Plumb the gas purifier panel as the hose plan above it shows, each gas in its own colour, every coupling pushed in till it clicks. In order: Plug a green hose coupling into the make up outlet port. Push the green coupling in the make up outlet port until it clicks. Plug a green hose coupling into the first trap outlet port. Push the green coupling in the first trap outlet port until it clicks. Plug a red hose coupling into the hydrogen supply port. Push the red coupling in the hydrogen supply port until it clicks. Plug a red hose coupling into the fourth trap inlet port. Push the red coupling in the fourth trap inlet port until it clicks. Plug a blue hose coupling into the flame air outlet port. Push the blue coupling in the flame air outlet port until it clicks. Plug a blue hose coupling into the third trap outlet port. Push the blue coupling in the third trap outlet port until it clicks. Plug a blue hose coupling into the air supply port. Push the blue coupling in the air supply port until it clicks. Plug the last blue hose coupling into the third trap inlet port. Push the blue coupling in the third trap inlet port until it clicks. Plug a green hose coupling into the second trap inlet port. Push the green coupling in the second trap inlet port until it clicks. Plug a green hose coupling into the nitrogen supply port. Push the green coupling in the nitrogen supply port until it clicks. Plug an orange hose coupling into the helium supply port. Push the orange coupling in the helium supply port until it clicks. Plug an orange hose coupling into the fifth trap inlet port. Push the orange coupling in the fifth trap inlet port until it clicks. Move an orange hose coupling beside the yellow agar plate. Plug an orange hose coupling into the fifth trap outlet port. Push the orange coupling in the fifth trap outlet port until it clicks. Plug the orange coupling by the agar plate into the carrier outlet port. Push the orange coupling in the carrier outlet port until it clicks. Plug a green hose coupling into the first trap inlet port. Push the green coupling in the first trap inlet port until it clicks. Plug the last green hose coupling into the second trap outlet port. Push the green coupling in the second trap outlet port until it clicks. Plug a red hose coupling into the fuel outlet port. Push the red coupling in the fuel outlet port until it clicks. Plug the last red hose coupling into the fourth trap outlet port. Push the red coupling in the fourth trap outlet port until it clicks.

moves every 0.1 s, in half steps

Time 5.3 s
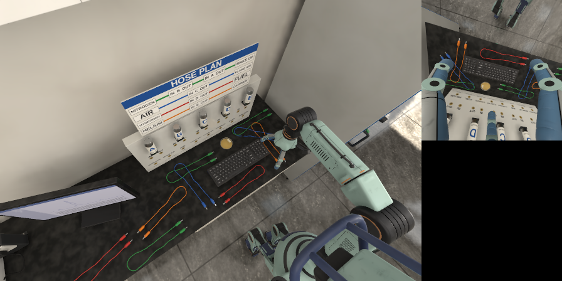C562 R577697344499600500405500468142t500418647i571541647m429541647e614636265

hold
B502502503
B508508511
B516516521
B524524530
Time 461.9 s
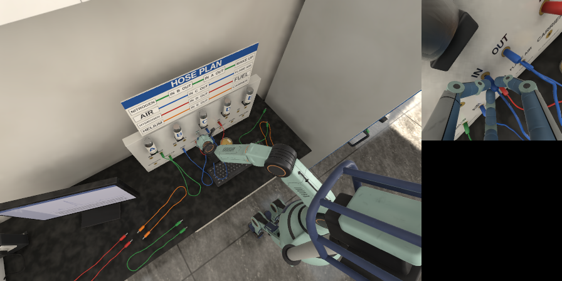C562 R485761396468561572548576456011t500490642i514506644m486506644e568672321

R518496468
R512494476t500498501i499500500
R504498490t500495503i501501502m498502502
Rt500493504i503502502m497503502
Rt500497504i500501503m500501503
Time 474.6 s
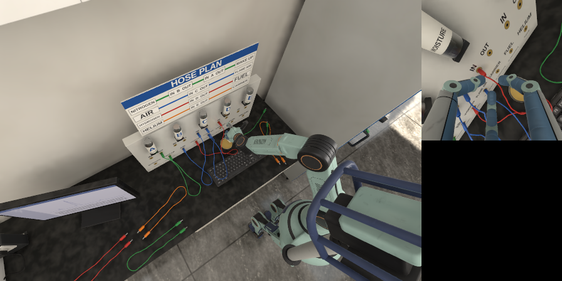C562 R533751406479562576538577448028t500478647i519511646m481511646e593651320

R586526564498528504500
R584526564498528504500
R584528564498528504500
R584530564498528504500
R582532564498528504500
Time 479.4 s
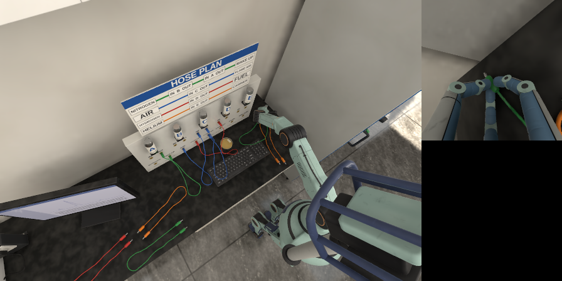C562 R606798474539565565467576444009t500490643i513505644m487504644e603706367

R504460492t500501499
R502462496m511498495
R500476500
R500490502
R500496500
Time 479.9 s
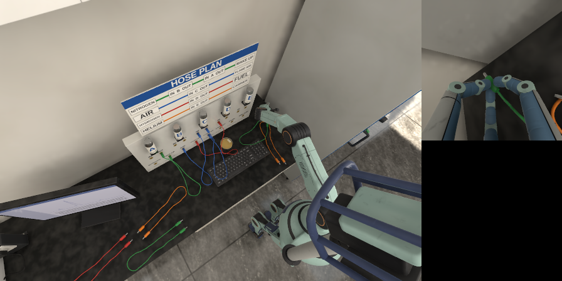C562 R607790473539565565467576444009t500490643i513505644m487504644e604699365

hold
Rt500501500
hold
R500496498i487498494m513498494
R502478490502498498500t500503499i486497493m514497493
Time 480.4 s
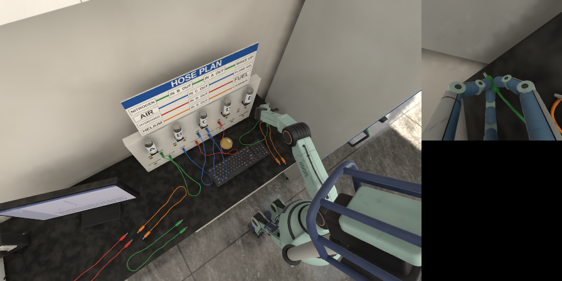C562 R607790473539565565467576444009t500490643i513505644m487504644e604699365

R502454480504494496500
R500428466506492496500
R496410454508488494500t500502499
R492404450510486494500m514497492
R488406448510484496500i485497492
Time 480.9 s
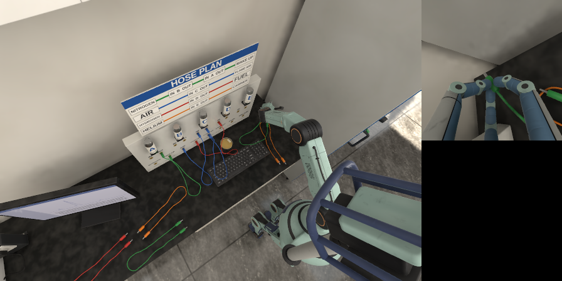C562 R606770464535558573476581447008t500491643i513505644m488504644e605677355

R484406448508480498500
R482408448506478498500
R480408448506474500500
R480408448504470502500t500501499m515498493
R482408450500468502500
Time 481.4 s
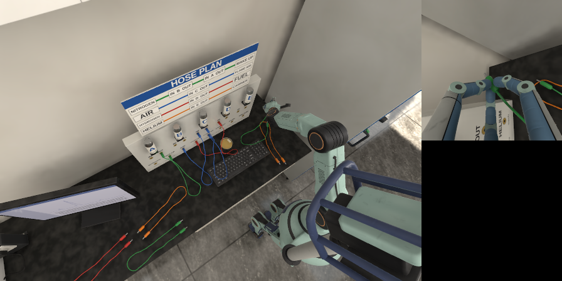C562 R601747451520553583487585449008t500491643i513505644m488504644e611654336

R484408454498466502500i485498492
R486410458496464504500
R488412460494464504500
R490422466492466502500t500501500
R492430472492468500500m515498492
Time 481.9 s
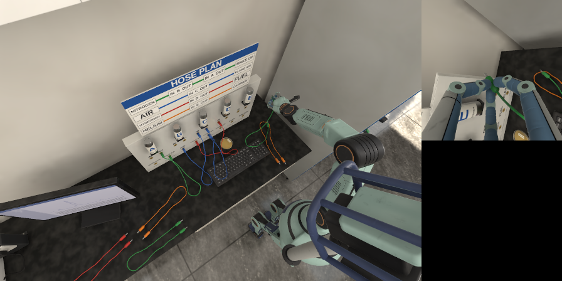C562 R596723439491555583502583445008t500490643i513505644m488505644e621640315

R492426476490470500500
R494420474486468496500
R498414472484468492500
R498408472484468492500
R498402476486468492500m516498492
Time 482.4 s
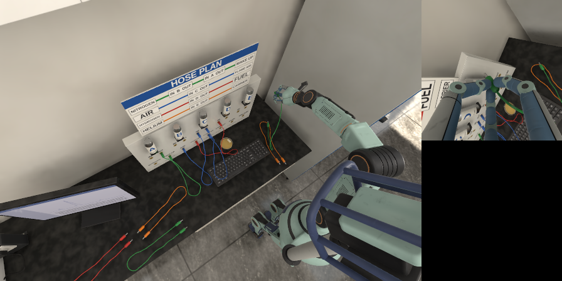C562 R593699429469566568525575439008t500490643i513505644m488505644e625635304

R500396478488468492500
R502392480490470496500
R502392482492474498500i484498492
R504396486496478500500
R504404490500480504500
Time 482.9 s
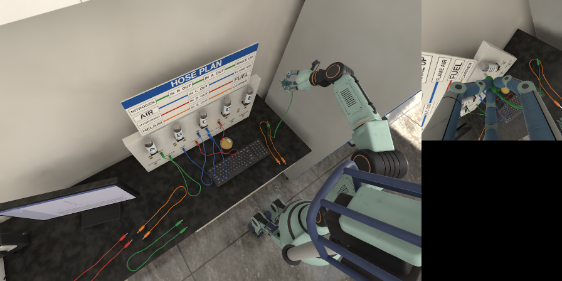C562 R593673423458572554543569442008t500490643i513505644m488505644e627635304

R506416494502484506500t500499500
R506430496504488506500
R504442498504490506500
R502454498504490506500
R502464498504492506500
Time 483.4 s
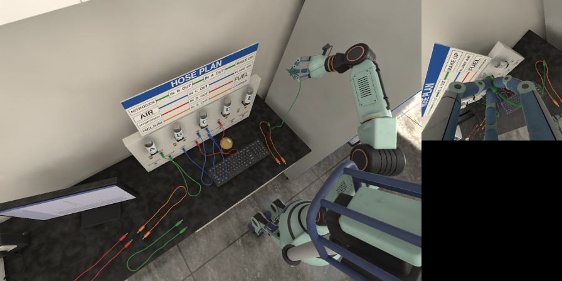C562 R595653421448569550547572449009t500490643i513505644m488505644e628636308

R504468498504494506500
R502472500504494504500
R502474500504496504500
R502476500504496504500
R502476498504496504500
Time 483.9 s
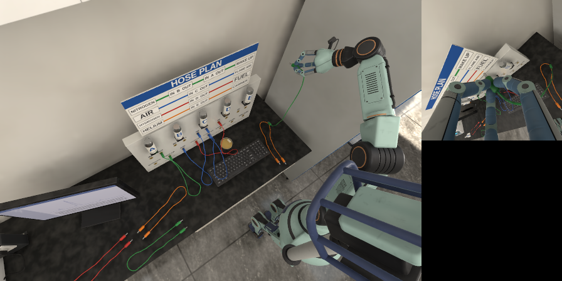C562 R595644421442565550546576455009t500490643i513505644m488505644e629637310

R502474500504496504500t500500501
R502474500504496504500
R502476500504494506500m516498491
R502476500504494506500
R502476500504496504500
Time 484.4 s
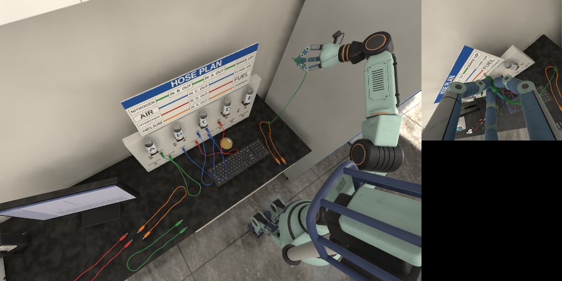C562 R596637421437560549545580460009t500490644i513505644m488505644e630637312

R502474498506496504500
R502474498506496504500
R502474500504496504500
R502472500506496504500
R502470502508496504500
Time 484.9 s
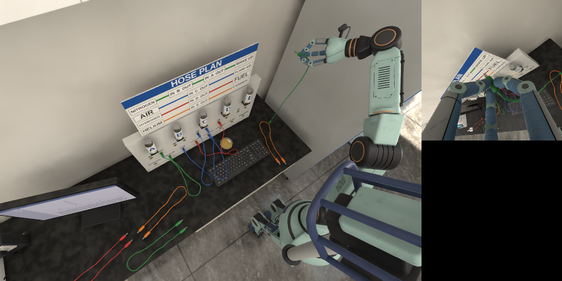C562 R596630421433555550544583466009t500490644i513505644m488505644e631638314

R502460500510494506500
R502450500512494508500
R502448500514494506500
R502456500512494504500
R500470500508496504500i483498491
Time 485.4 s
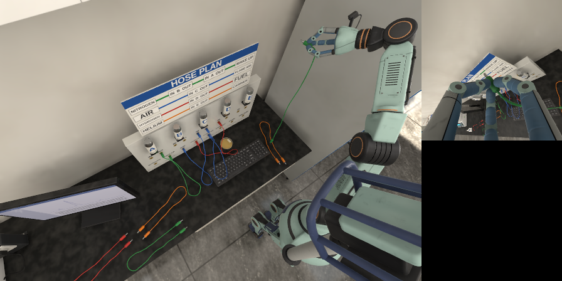C562 R597618420429548552542588477009t500490644i513505644m488505644e633640319

hold
hold
hold
hold
hold
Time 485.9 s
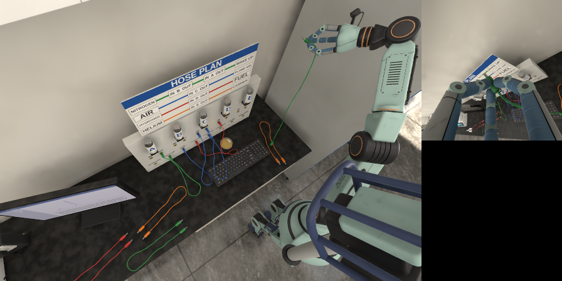C562 R596615420427545552540589479009t500490644i512505644m488505644e634640320

hold
hold
hold
Rm517498492
hold
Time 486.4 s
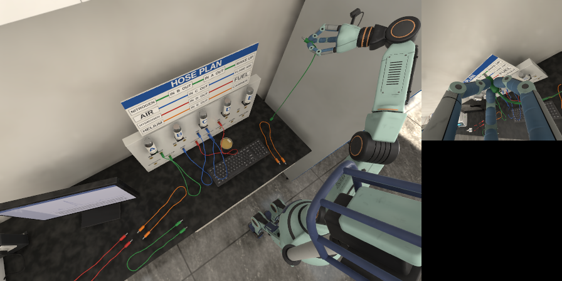C562 R596615420427545552540589479009t500490644i512505644m488505644e634640320

Ri484497492
Ri484497491m517498491
hold
hold
hold
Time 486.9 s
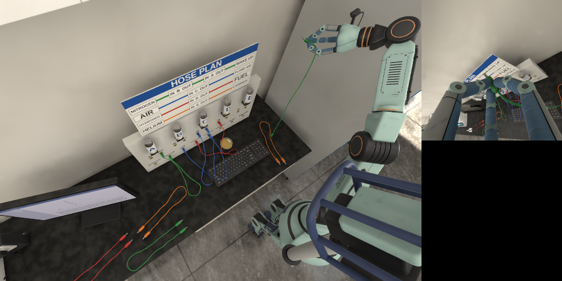C562 R596615420427545552540589479009t500489644i512505644m488505644e634640320

hold
hold
hold
hold
hold
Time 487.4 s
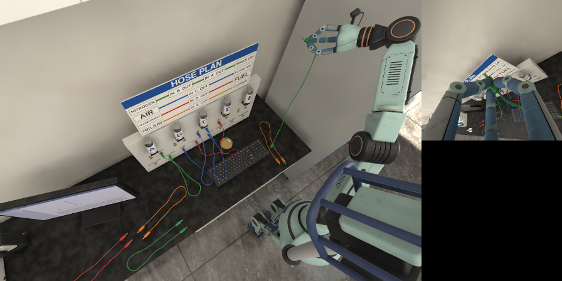C562 R596615420427545552540589479009t500489644i512505644m488505644e634640320

hold
hold
hold
Rt500499500
hold
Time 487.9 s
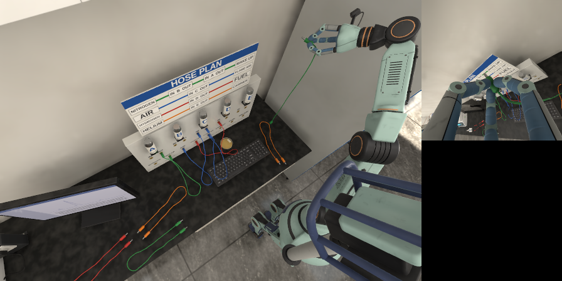C562 R596615421427545552540589479009t500489644i513505644m488505644e634640320

Ri484498492
hold
Rm516498492
hold
hold
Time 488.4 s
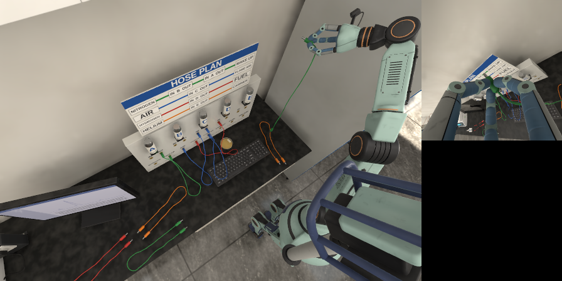C562 R596615421427545552540589479010t500489644i512505644m488505644e634640320

hold
hold
hold
Ri484497492
R492500492500496500500
